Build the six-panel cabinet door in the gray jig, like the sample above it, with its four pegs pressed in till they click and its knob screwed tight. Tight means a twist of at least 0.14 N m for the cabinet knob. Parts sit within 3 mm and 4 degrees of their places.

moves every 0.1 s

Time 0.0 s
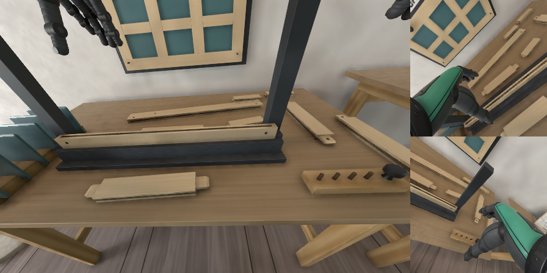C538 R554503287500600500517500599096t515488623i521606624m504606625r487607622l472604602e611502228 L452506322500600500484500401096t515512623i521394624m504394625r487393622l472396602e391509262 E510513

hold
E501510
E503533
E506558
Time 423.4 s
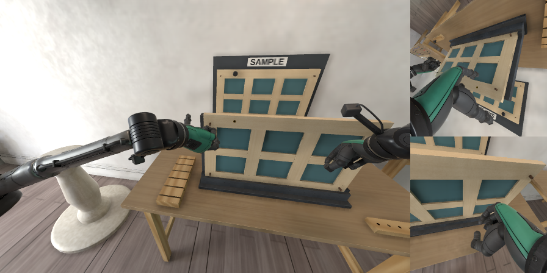C530 R596581333467593518566509575008t518530606i518563608m507543574r490540566l479539560e623566231 L497556350517500599430429512096t515512623i524396625m506394625r490460566l478461559e396556287 E510524

R509498502505494489500
R505498501503497493500
R502499501502499497500
hold
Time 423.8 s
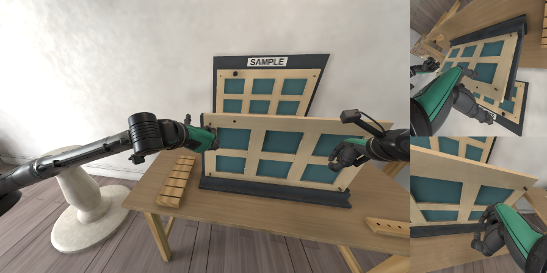C530 R599580333477595521562497578008t518530606i518563608m507543574r490540566l479539560e624565229 L497556350517500599430429512096t515512623i524396625m506394625r490460566l478461559e396556287 E510524

R501499500500500500500
hold
hold
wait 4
B500498500
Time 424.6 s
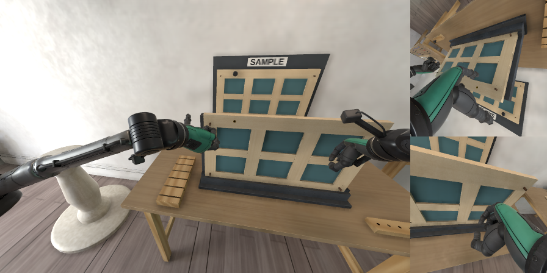C530 R599580333477595521562497578008t518530606i518563608m507543574r490540566l479539560e624565229 L497556350517500599430429512096t515512623i524396625m506394625r490460566l478461559e396556287 E510524

B501493500
B501486500
B501480500
R503501499 B502475500
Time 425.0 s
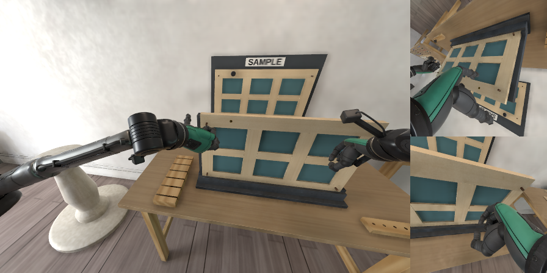C530 R599580333477595521562497579008t518530606i518563608m507543574r490540566l479539560e625565229 L497556350517500599430430512096t515512623i524396625m506394625r490460566l478461559e396556287 E510524

B503469500
B503464501
L501500500 B504460501
B504455500
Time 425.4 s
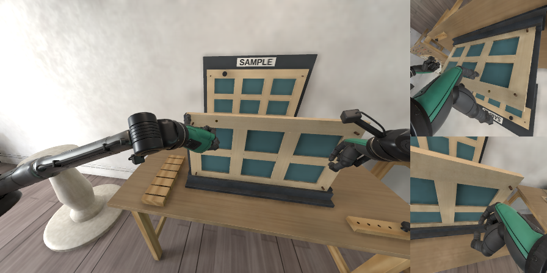C530 R599580333477595521562497578008t518530606i518563608m507543574r490540566l479539560e624565229 L497556350517500599430429512096t515512623i524396625m506394625r490460566l478461559e396556287 E510524

B504450500
B504447501
B505444501
B505441500
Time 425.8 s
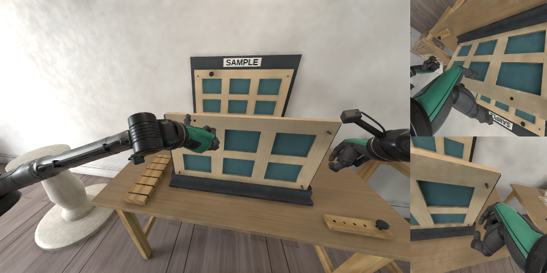C530 R599580333477595521562497578008t518530606i518563608m507543574r490540566l479539560e624565229 L497556350517500599430429512096t515512623i524396625m506394625r490460566l478461559e396556287 E510524

B505439500
B505437500
B505436501
B505435501
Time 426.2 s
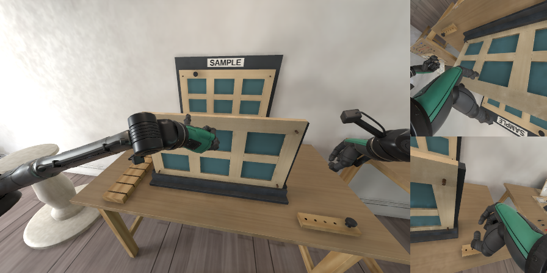C530 R599580333477595521562497578008t518530606i518563608m507543574r490540566l479539560e624565229 L497556350517500599430429512096t515512623i524396625m506394625r490460566l478461559e396556287 E510524

R500500500 B506435500
B506436500
B505438501
B505439501
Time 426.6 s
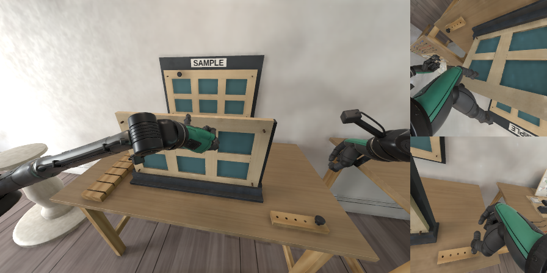C530 R599580333477595521562498578008t518530606i518563608m507543574r490540566l479539560e624565229 L497556350517500599430429512096t515512623i524396625m506394625r490460566l478461559e395556287 E510524

B505441500
B505444500
B504447500
B504451501
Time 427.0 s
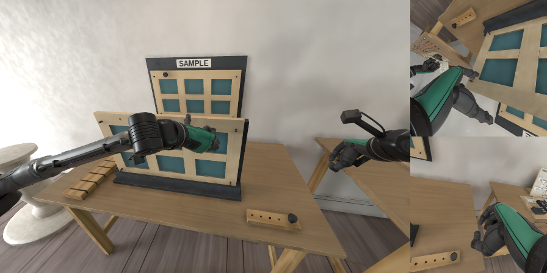C530 R599580333477595521562498578008t518530606i518563608m507543574r490540566l479539560e623565229 L497556350517500599430429512096t515512623i524396625m506394625r490460566l478461559e395556287 E510524

B504455501
B504459500
B503464500
B502470500
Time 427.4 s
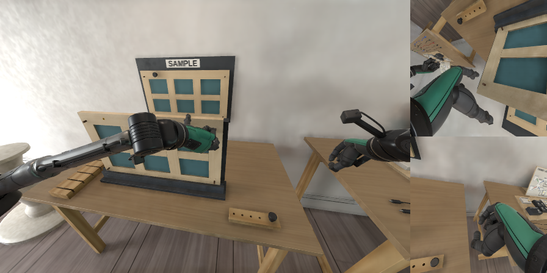C530 R599580333477595521562498579008t518530606i518563608m507543574r490540566l479539560e623565229 L497556350517500599430429512096t515512623i524396625m506394625r490460566l478461559e395556287 E510524

B502476500
B502481500
B501487500
B500493500
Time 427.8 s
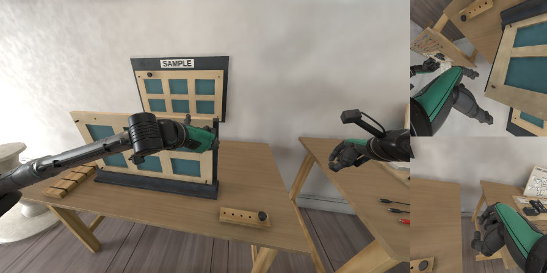C530 R599580333477595521562498579008t518530606i518563608m507543574r490540566l479539560e623565229 L497556350517500599430429512096t515512623i524396625m506394625r490460566l478461559e395556287 E510524

hold
hold
hold
hold
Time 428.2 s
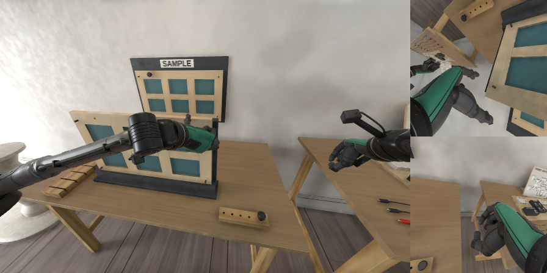C530 R599580333477595521562497579008t518530606i518563608m507543574r490540566l479539560e624565229 L497556350517500599430429512096t515512623i524396625m506394625r490460566l478461559e396556287 E510524

hold
hold
hold
hold
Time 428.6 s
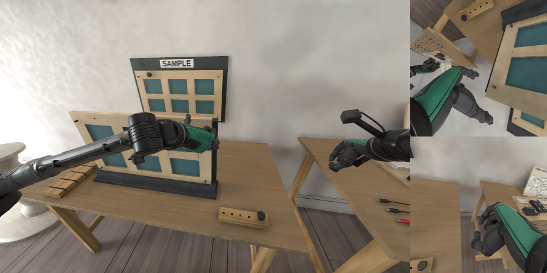C530 R599580333477595521562497578008t518530606i518563608m507543574r490540566l479539560e624565229 L497556350517500599430429512096t515512623i524396625m506394625r490460566l478461559e395556287 E510524

hold
hold
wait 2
L504503498498497497500t500495501i500501500m500501500
L509508497496493494500t500488502i500507501m500507500
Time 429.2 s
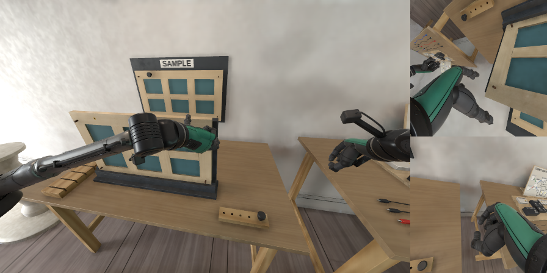C530 R599580333477595521562497578008t518530606i518563608m507543574r490540566l479539560e624565229 L498557350515501599429431512096t515511623i524397625m506394625r490460566l478461559e397557288 E510524

L516516495493488490500t500484501i500511500m500512500
L522523493491483485500t500486500m500512500
L526527492489480481500t500489500i500504498m500512500
L528529492488478480500i500506499m500512500
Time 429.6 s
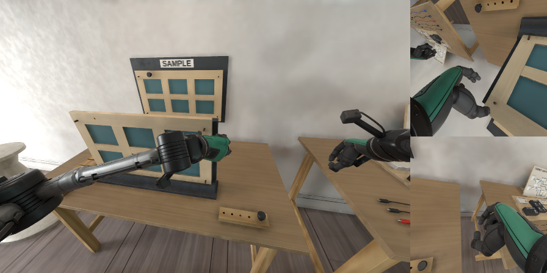C530 R599580333477595521562497578008t518530606i518563608m507543574r490540566l479539560e624565229 L506566347493514599414448502070t515493624i523408625m506408625r490460566l478461559e409566295 E510524

L528530491487478480500t500492500i500511500m500512500
L528529491487478480500t500495500i500501500m500499500
L528529492488478480500t500491499i500500501m500499499r500500499l500500499
L528529492488478480500t500499500i500504500m500504500r500500501l501500500
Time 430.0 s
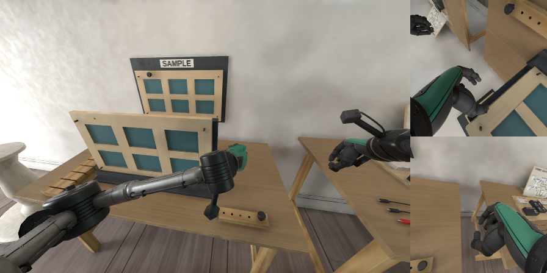C530 R599580333477595521562497578008t518530606i518563608m507543574r490540566l479539560e624565229 L517580343469538587406474478057t515485624i523413626m506414625r490460566l478461559e430579298 E510524

L527529492487478479500i500503500m500505500r500500501
L526529493487478479500i500502499m500505500l500500501
L525529494488478480500t500499500m501500500
L525529494488478480500t500494500i500503500m500502500r500500499l500500499
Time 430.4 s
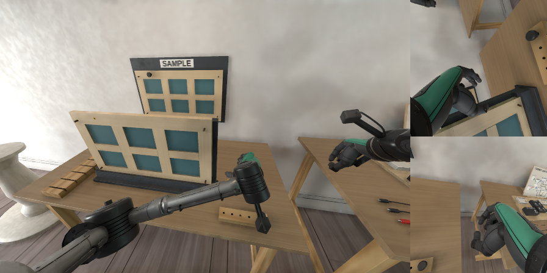C530 R599580333477595521562497578008t518530606i518563608m507543574r490540566l479539560e624565229 L528594339459565564414496450052t515486624i523417625m506420625r490460566l479461560e448589293 E510524

L525529493488478479500t500501500i500502500m500501500l501500500
L525530493488478479500t500502500i500503500
L524530494487478480500e526510484
L524530494487478480500e519502492
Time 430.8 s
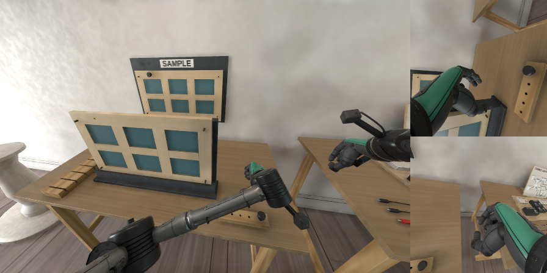C530 R599580333477595521562497578008t518530606i518563608m507543574r490540566l479539560e624565229 L539608336465587536436506423050t515485624i523420625m506421625r490460566l479461559e461595286 E510524

L523530494488478479500e513497499
L522530494488478479500e509495502
L521529494489480481500e508496501
L519527495490482483500e506497500
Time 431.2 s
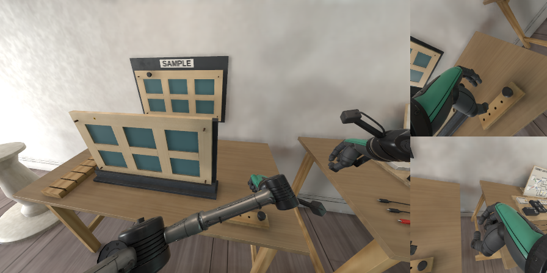C530 R599580333477595521562497578008t518530606i518563608m507543574r490540566l479539560e624565229 L550622332486598510466505406050t515486624i523421625m506421625r490460566l479461560e466593285 E510524

L514529495492486486500e502497502
L509529497494490490500e498497503
L504523499497495495500e498498503
L501515500e498498503
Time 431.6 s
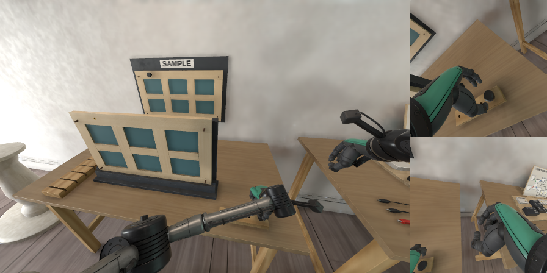C530 R599580333477595521562497578008t518530606i518563608m507543574r490540566l479539560e624565229 L555634330500600500482500402050t515486624i523421625m506421625r490460566l479461560e467592286 E510524

L500507500
hold
hold
L500506499e498498503
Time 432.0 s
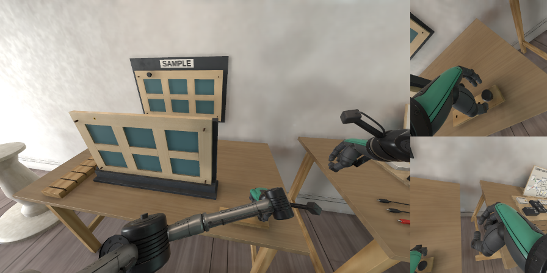C530 R599580333477595521562497578008t518530606i518563608m507543574r490540566l479539560e624565229 L555636330500600500482500402050t515486624i523421625m506421625r490460566l479461560e467592287 E510524

L500513498t500498500i500502500m500502500e498495505
L500515499t500495500i500505500m500505500e498494506
L501513499500500499500e499494505
L500508499t500496500i500505500m500505500e499497503
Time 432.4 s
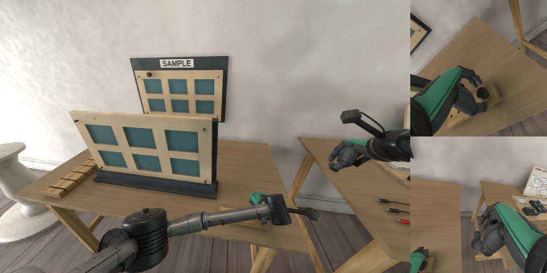C530 R599580333477595521562497578008t518530606i518563608m507543574r490540566l479539560e624565229 L556642329500600500482500402042t515482624i523425625m506425625r490460566l479461560e466590289 E510524

Lt500496500i500505500m500504500e499499501
Lt500496500m500504500
Lt500496500i500504500m500504500
Lt500496500i500504500m500504500
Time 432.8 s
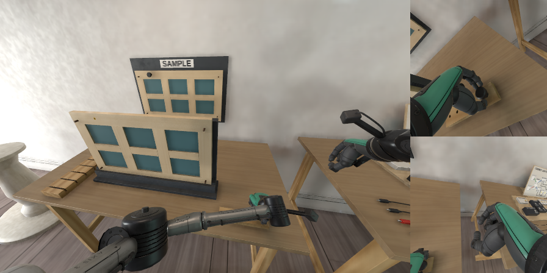C530 R599580333477595521562497578008t518530606i518563608m507543574r490540566l479539560e624565229 L556642329501600500482500402033t515477624i523430625m506430625r490460566l479461560e466590289 E510524

Lt500496500i500504500m500504500
Lt500496500i500504500m500504500
Lt500501500i501500500m500505500
Lt500496499i500502499m500501499
Lt501489497i499505498m500503498r500500498l500500498
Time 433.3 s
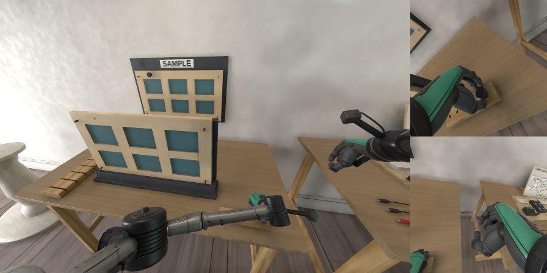C530 R599580333477595521562497578008t518530606i518563608m507543574r490540566l479539560e624565229 L556642329501600500482500402028t515476625i524433625m506434625r490460566l479461560e466590289 E510524

L500499499i499504499r500500497
L500495499t501488497i499505499l500500497
L500490500m500505499r500500497e499492507
L500486500i499506499r500500497l501499498e499487511
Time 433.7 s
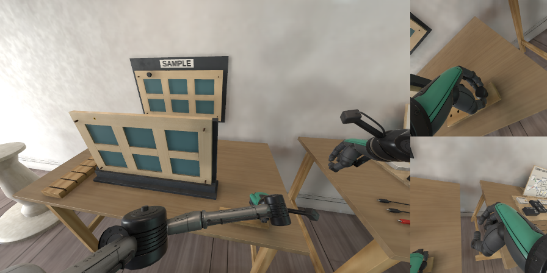C530 R599580333477595521562498578008t518530606i518563608m507543574r490540566l479539560e624565229 L555640329501600500482500402026t515474624i524433625m506433625r490460562l479461556e465588291 E510524

L500482500r500500497l501499498e499488509
L500477500m500505498r500500497l500499498
L500474501
L497471505502500500500r500499497l500500498
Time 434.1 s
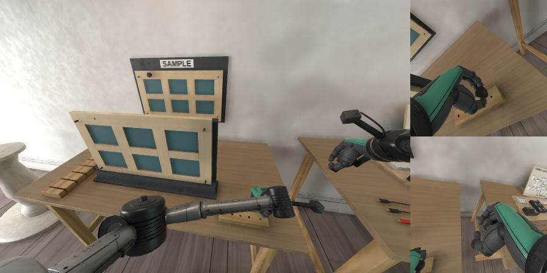C530 R599580334477595521562497578008t518530606i518563608m507543574r490540566l479539560e624565229 L555631330501600500482500402025t515474624i523433625m506434625r491460559l479460554e465584294 E510524

L493470509505501499500
L486469517509501499500t500489498l500499498
L481469523513501498500
L479468526515501498500r499499499l500499499e475488512
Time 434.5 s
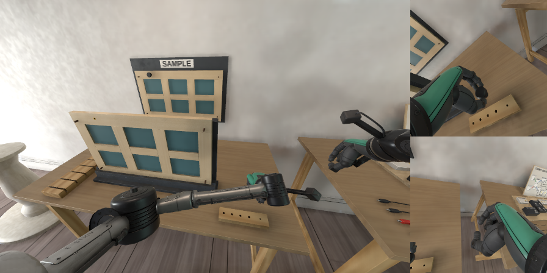C530 R599580333477595521562498579008t518530606i518563608m507543574r490540566l479539560e624565229 L550618337503599513481514403026t515474624i523433625m506434625r491459557l478459552e458581298 E510524

L479469526515501498500i500506498e475487511
L479469527514501498500r499499499e475490508
L480470526514501498500r500498499e477495504
L484477519511501498500i499505499e483498502
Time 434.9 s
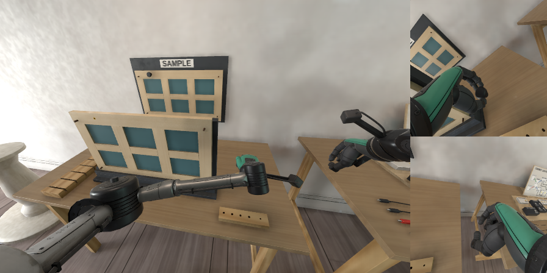C530 R599580333477595521562498579008t518530606i518563608m507543574r490540566l479539560e624565229 L541604349506594535480535409025t515474624i524433625m506434625r490458556l478458551e447576301 E510524

L490487511507501499500t501488497i499506499
L496494505t501487497m500505498
L499498502
hold
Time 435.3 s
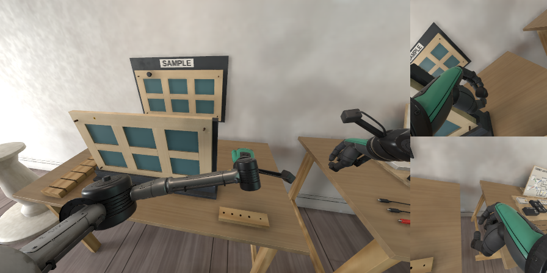C530 R599580333477595521562497578008t518530606i518563608m507543574r490540566l479539560e624565229 L539600353508591540480541411025t515474624i524433625m506434625r490457556l478458551e444576301 E510524

hold
hold
B496504500
B489511500
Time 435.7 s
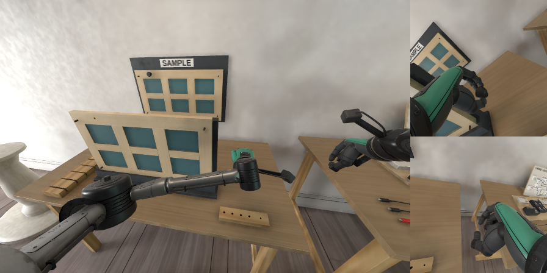C530 R599581333477595521562498578008t518530606i518563608m507543574r490540566l479539560e623565228 L538601352507591540479541411025t515474624i524433625m506434625r490457556l478458551e444575301 E510524

B482520500
B475527501
B470532501
B466535501
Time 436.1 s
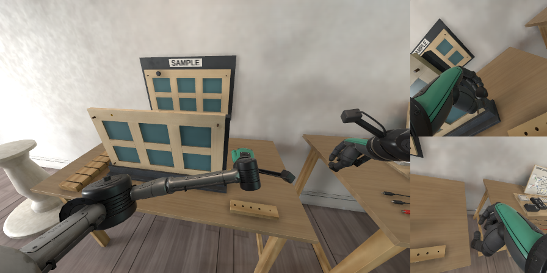C530 R599580333477595521562497579008t518530606i518563608m507543574r490540566l479539560e626565230 L539600353508591540480541411025t515474624i524433625m506434625r490457556l478458551e447576303 E510524

B464538501
B464538501
B466536501
B470533501
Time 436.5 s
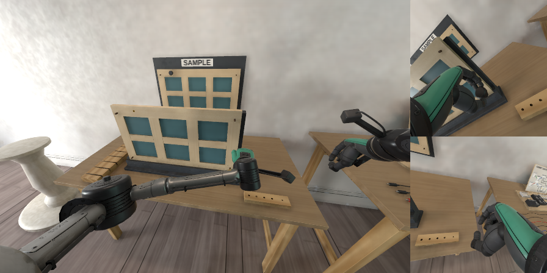C530 R599580333477595521562497579008t518530606i518563608m507543574r490540566l479539560e627565230 L539600353508591540480541411025t515474624i524433625m506434625r490457556l478458551e447576303 E510524

B475528500
B480521500
B487513500
Lt502488497i499507498
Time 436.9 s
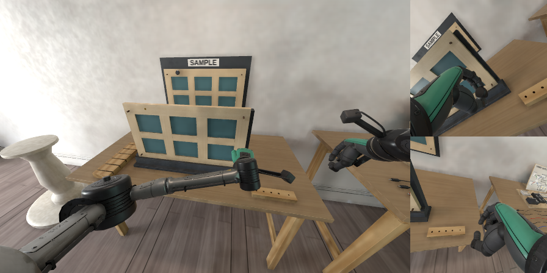C530 R599579334478595521562497578008t518530606i518563608m507543574r490540566l479539560e625565230 L539600353508591540480541411025t515474624i524433625m506434625r490457556l478458551e446576302 E510524

hold
hold
hold
hold
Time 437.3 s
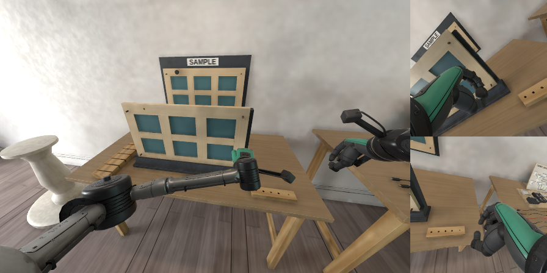C530 R599580333477595521562498578008t518530606i518563608m507543574r490540566l479539560e624565228 L539600353507591540480541411025t515474624i524433625m506434625r490457556l478458551e444576301 E510524

Lt502487496
Lt502486496m500506498
hold
Li498508498
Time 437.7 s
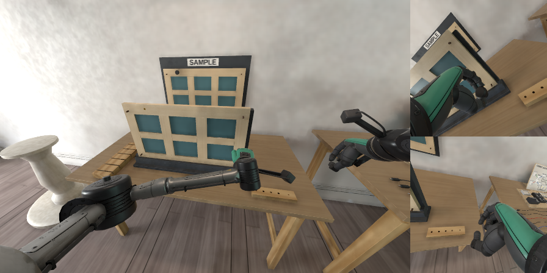C530 R599580333477595521562498578008t518530606i518563608m507543574r490540566l479539560e624565229 L539600353508591540480541411025t516474624i524433625m506434625r490457556l478458551e444576301 E510524

hold
R499500499 L500500499t501485497e501505498
R500507500e498512502 L500507499e505528491
R500516501e497526505 L500517500e509552483
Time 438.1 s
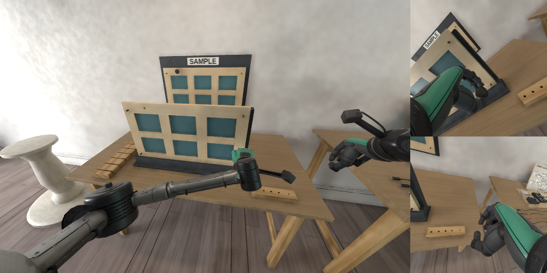C531 R599580333477595521562497578008t518530606i518563608m507543574r490540566l479539560e624565229 L539601352508591540480541411025t516474624i523433625m506434625r490457556l478458551e445578299 E510524

R500525501499500500500e497534506 L501525501499500500500e513563479
R501526501e498535504 L501526501e515561477
R500523500e498534504 L500524500e516556477
R499517499e498532505 L500518499t501484496i499509498m500507498e518550478
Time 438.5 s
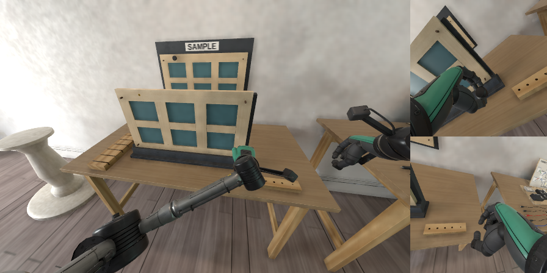C533 R598580328477595520562498578008t518530606i518563608m507543574r490540566l479539560e621569225 L538601347508592539480539410025t516474625i523433625m506434625r490457556l478458551e450593284 E510524

R499509498e498528507 L500509498502500500500e520542479
R500501499501500500500e498517505 L500500499e517525482
R500497499 Lt500486496i499508498m499506498e509509490
Lt500490497i499506498m499504498
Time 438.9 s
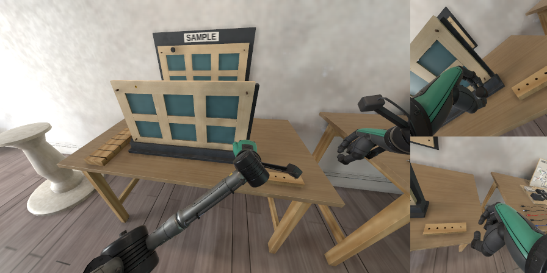C534 R597576326477595522562497578008t518530606i518563608m507543574r490540566l479539560e620572225 L537597345508591540480541411025t515474624i524433625m506434625r490457556l478458551e457601275 E510524

hold
hold
L492505509499499500500e490496506
L483507519498499499500e479492514
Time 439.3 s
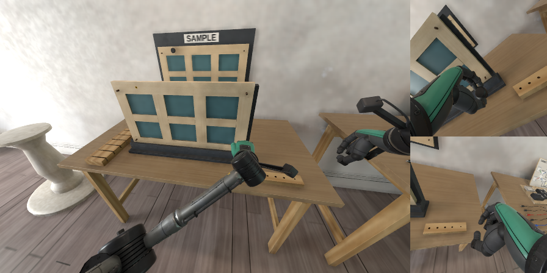C534 R597577326477595521562497578008t518530606i518563608m507543574r490540566l479539560e620572225 L536598346507591540480541411025t515474624i524433625m505434624r490457556l478458551e455600276 E510524

L475508529498499496500e467487520
L468507536498500494500e462487517
L463501540500503490500t500488497e460491508
R500500500 L462494539502506486500t500486497i499507499m501505499e459496500
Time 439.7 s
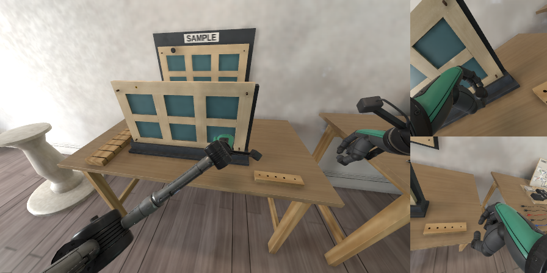C534 R597577326477595521562497578008t518530606i518563608m507543574r490540566l479539560e620572225 L522600363519591538483541410025t515474624i524433625m505434625r490457556l478458551e440595283 E510524

L464484532505510482500t501485496i499508498e457497494
L467474524508514479500t501484496m500506498e454494491
L470465513513517479500m500507497
L471460504517517480500
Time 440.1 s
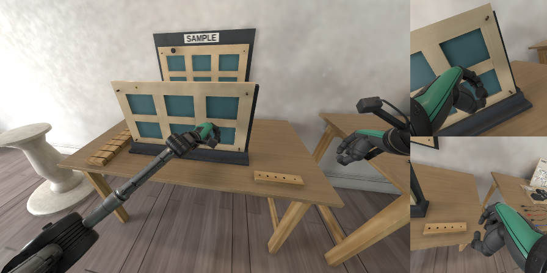C534 R598577326477595521562497578008t518530606i518563608m507543574r490540566l479539560e620572225 L509588372552574542479559422025t514473624i524433625m506434625r490457556l478458551e421593280 E510524

L470458498519515481500
L467457497521512483500
L463460499521507486500
L459464502521502488500
